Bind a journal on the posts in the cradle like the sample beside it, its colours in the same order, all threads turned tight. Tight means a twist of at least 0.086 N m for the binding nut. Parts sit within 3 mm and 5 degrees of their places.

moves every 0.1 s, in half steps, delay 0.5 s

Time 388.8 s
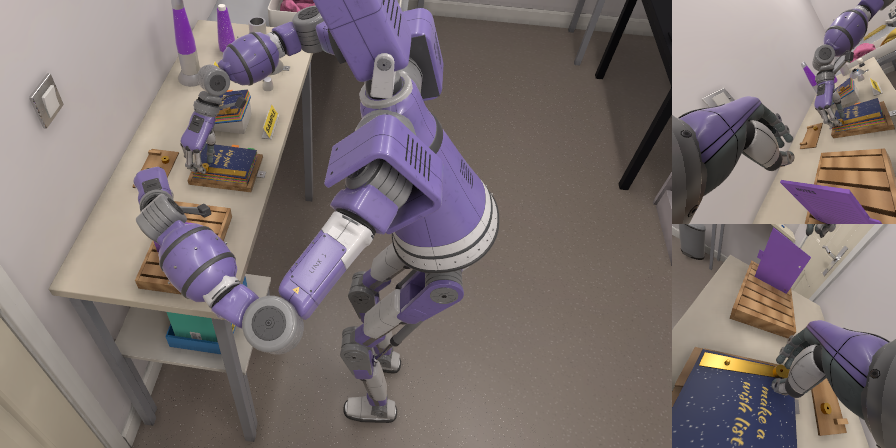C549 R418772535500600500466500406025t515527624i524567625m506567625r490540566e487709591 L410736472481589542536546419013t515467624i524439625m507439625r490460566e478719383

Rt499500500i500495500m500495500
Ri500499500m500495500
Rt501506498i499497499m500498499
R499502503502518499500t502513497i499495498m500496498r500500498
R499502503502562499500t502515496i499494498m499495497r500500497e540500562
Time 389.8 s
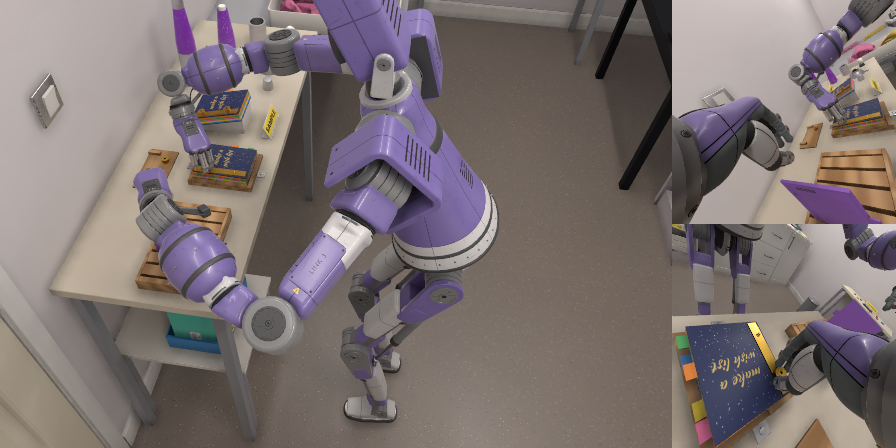C549 R418772534500600501524501403012t516533624i524560626m506560626r490540564e475711576 L409736472482589542536546419013t515467624i524439625m507439625r490460566e478719383

R501502502498578501500
R501502502498576501500r500501497
R501500502500576500500
R501502502500580500500
R498502501500592500500t501512496i498491497m500492496r500501499
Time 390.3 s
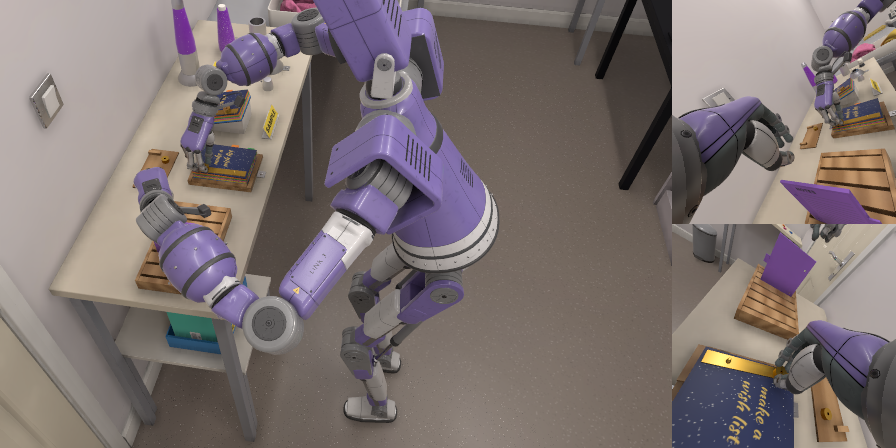C549 R418772534500600501444501417012t515534624i524560626m505560625r490541559e490708594 L410736472481589542536546419013t515467624i524439625m507439625r490460566e478719383

R499500503500600500500
R499500503500608500500
R499500503501616502500
R499500503501620502500t500509497i499493498m501495498r500501500
R499500503502620499500t500508498i499495499m501496499e444536411
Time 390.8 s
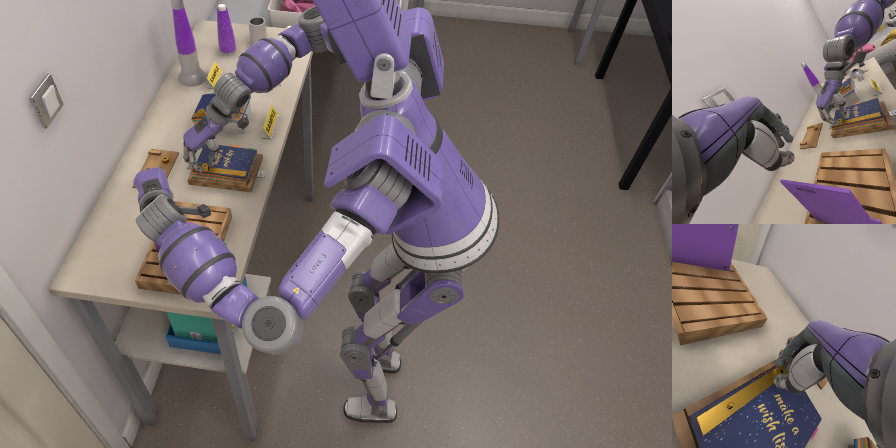C549 R418772534500600500403500475011t515534624i524560626m505560625r490542556e493711595 L410736472482589542536546419013t515467624i524439625m507439625r490460566e478719383

R501500504502586499500t501504499i500498499m500499499
R503500501502540499500t502501500i500501500m499500500r500499500
R502502499502514499500t503501500i500502500m499501500
R500500500502500499500t503500500i500503500m499502500
R498502501500460500500t502499500i500503500m500503500
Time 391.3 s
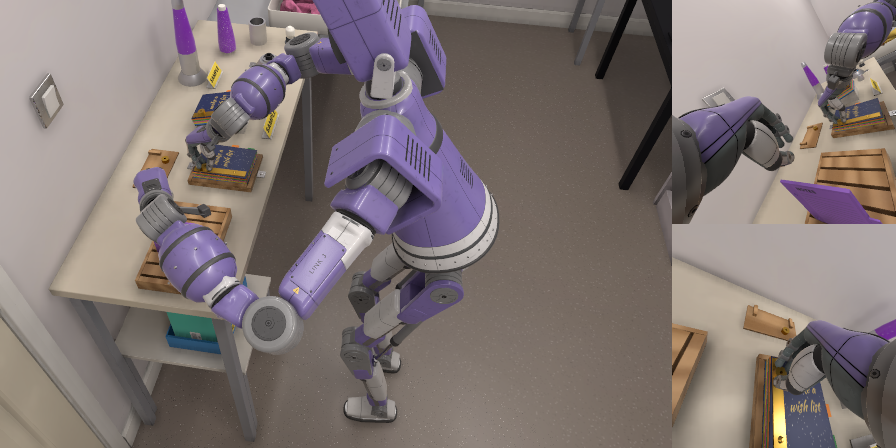C549 R418772534500600499429501570013t513531624i524559625m507559625r490543556e482722578 L410736472481589542536546419013t515467624i524439625m507439625r490460566e478719383

R498502501500414500500t501497500i500505500m500505500e539472571
R501500502500384500500t501496499m501505500r500499505
R503500501500376500500t500497499
R502500499497380499500t500499500r500499505e551456569
R501500497497382499500r500499505e535446553
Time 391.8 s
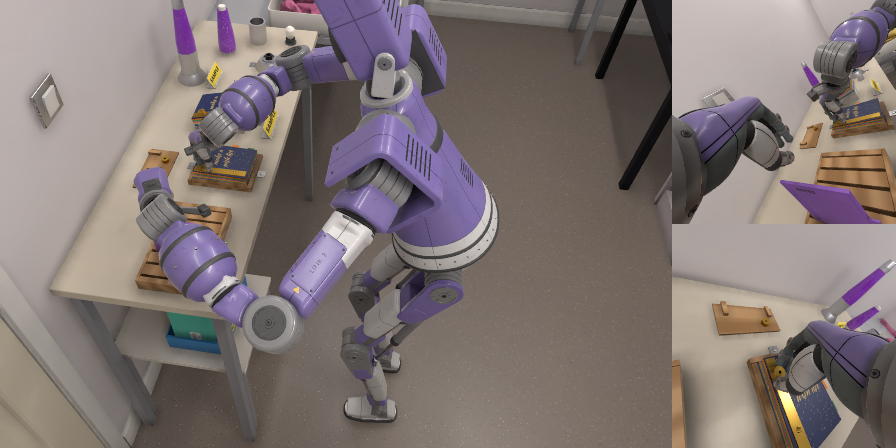C549 R418772534500600500435500576018t515529625i524563625m505561625r490542556e480723576 L409736471482589542536546419013t515467624i524439625m507439625r490460566e478719383

R500498500498392501500r500499505
R501498502498412501500e503458516
R499498503498420501500
R496498501498424501500
R497500499498424501500
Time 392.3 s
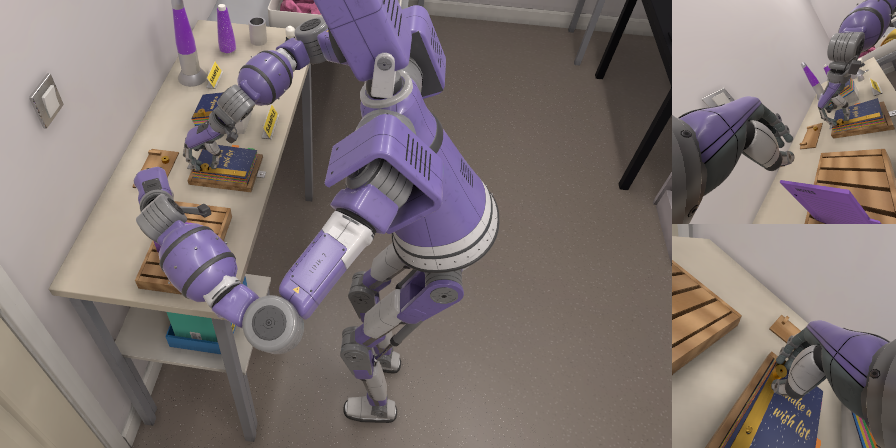C549 R418773534501600501402501481025t515526624i524567625m506566625r490541562e492712594 L410736472482589542536546419013t515467624i524439625m507439625r490460566e478719383

R497498499498424501500
R499498498498416501500e471538464
R500500500498400501500
R502502499500386500500t500505500i500495500m500496501
R499498498501378502500t500506500
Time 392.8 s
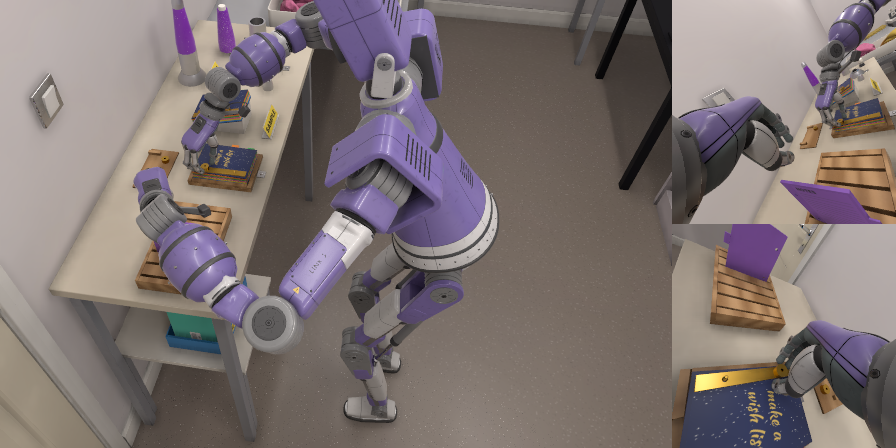C549 R418773535500600501440501420025t515526625i524567626m506566625r490540566e490706594 L409736472482589542536546419013t515467624i524439625m507439625r490460566e478719383

R499498498500394500500i500494500m500495500
R499498498500440500500t500505500i500494500m500494500
Rt499500500i500494500m500500499
Ri499494500
Rt500507498i499498499m500496498
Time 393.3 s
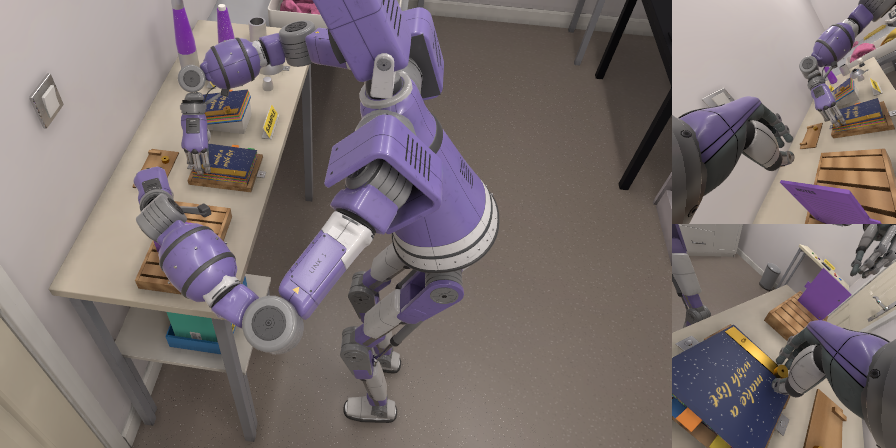C549 R418773535499600499527500404018t515530625i524563626m506564626r490540566e477712578 L409736472481589542536546419013t515467624i524439625m507439625r490460566e478719383

R498500501t501512497i499497498m500492498r500500498
Rt502513496i499496497m500492498r500500497
Rt502515495i498493497m499491497r500500497
Rt502517494i498492497m499490496r500500497
R500500500502516499500r500500497
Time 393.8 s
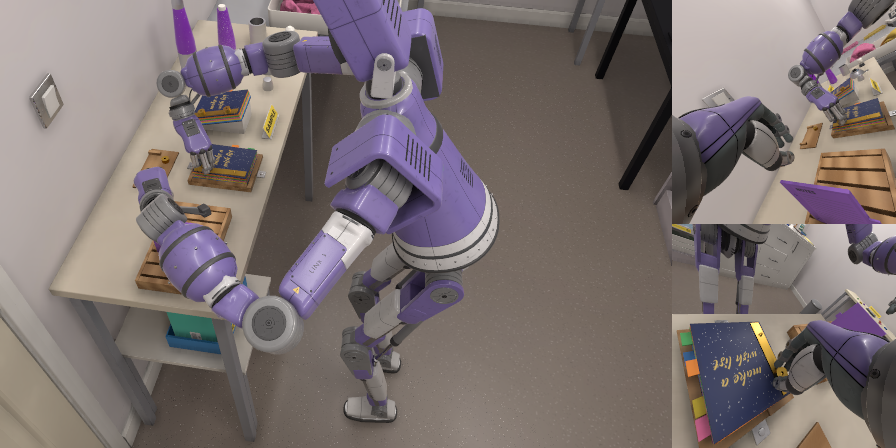C549 R418772534500600499551499414013t515531625i524558626m506561625r490540566e472711570 L410736472481589542536546419013t515467624i524439625m507439625r490460566e478719383

R498500501502562499500r500500497e542500560
R499500503500600500500t502516495r500501497
R501500502498618501500t503518494i498491497m500490496r500501497
R499500503498614501500t504520493i497489496m500488495
R498500501498600501500t505522492m500487494r500501498e556482559
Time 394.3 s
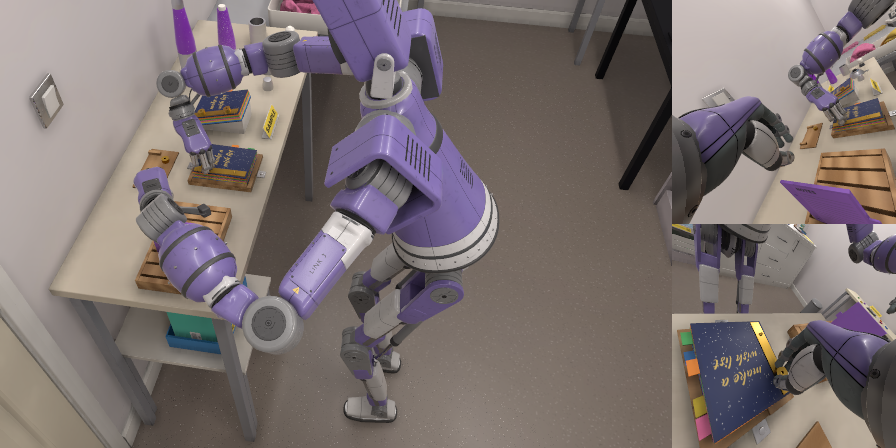C549 R418772534500600500547500412011t515533624i524558625m506561625r490540561e472711572 L409736472482589542536546419013t515467624i524439625m507439625r490460566e478719383

R498500501499590503500i497489496m499486494
R499498503499572503500t507522492r500501499e532500525
R497498503498542501500t508522492r500501499
hold
hold
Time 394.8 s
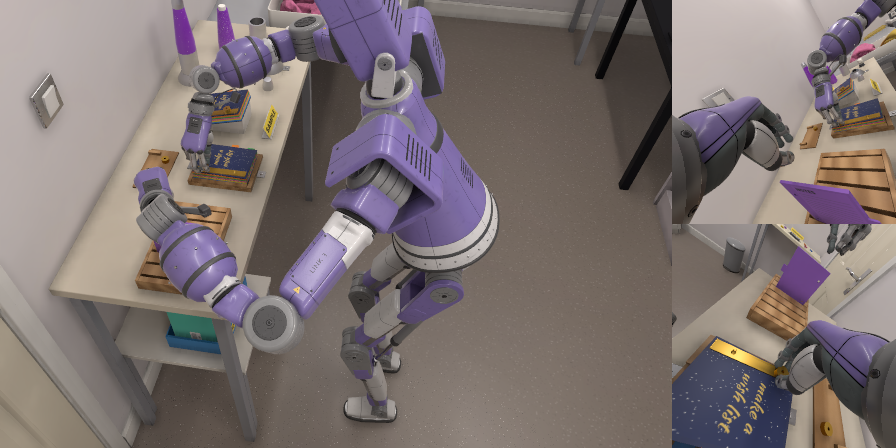C549 R418772534500600500458500409011t512534624i524557625m507561626r490541557e489711592 L410736472482589542536546419013t515467624i524439625m507439625r490460566e478719383

R497498503503506501500t508519494i498491497m500488495
R497500503503508501500t504508498i499496499m500495498
R497500503500506500500t500499500i500501500m500501500
hold
Rt500499500i500502500m500502500
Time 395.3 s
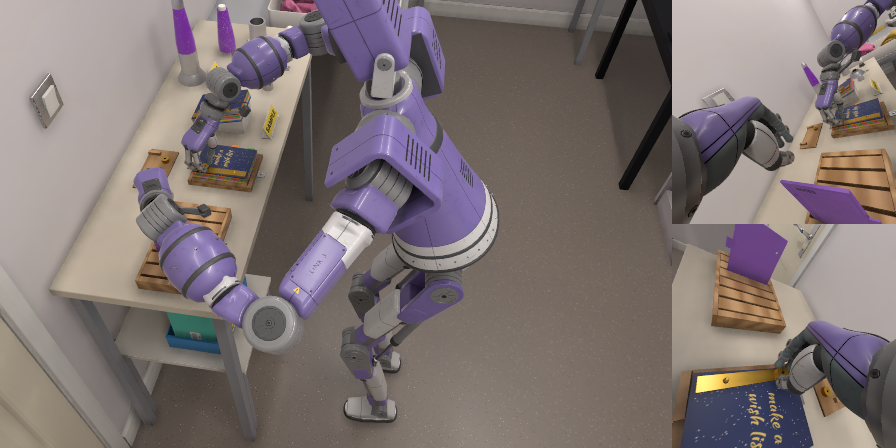C549 R419772534500600499431499428010t511534624i524557625m505560626r490543556e493711595 L410736472481589542536546419013t515467624i524439625m507439625r490460566e478719383

R497500503502496499500t501498500i499502500m500502500
R499500504502468499500t501496500i499504500m500504500r500500501
R501502502502438499500t502495500i499507499m500504499r500498505
R500502500500418500500t503497500i499506499r500497506
R499500498500412500500r500498506
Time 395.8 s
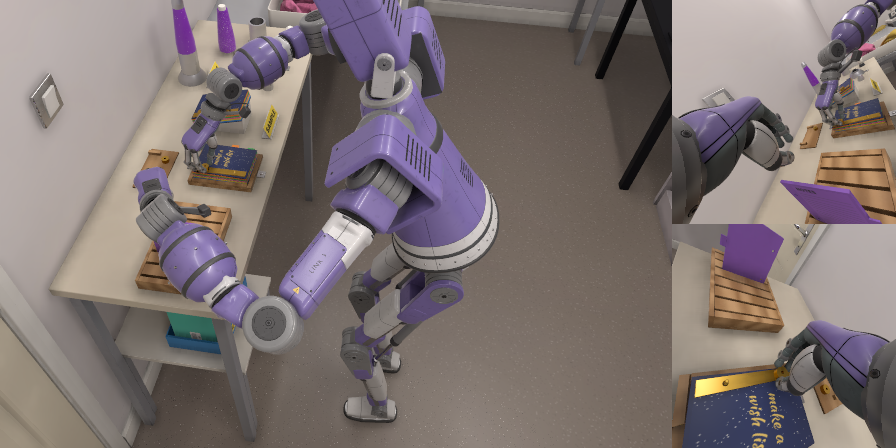C549 R418772534500600499428499431015t511531624i525560626m506562626r490543556e494711595 L409736472481589542536546419013t515467624i524439625m507439625r490460566e478719383

R499498498498408501500i500501500m501500500r500500505
R499498498499406503500t501501500i500501500r500500504
R500500500501406502500t501505500i500497500m500495500r500500503
R500500500503408501500m500495500e433484415
R500500500502434499500t500504500i500496500m500495500
